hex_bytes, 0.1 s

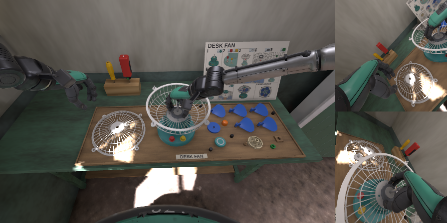R 41 449 378, 0 100 0, -76 0 65, 48, tips 16 17 124, 24 79 126, 6 80 125, -10 41 57, -21 40 52. L -253 336 322, 0 100 0, -22 0 -98, 23, tips 15 -28 124, 24 -66 125, 7 -65 126, -10 -40 66, -21 -39 60. Base. Head 0 49. Camera 1426, 0 77 64, 100 0 0

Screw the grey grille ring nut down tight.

800800800800800800A1D80080080080080080080080080080280E7F4800800800800800800800800800C42800800800800800800800800800800800800800800800800800800800800
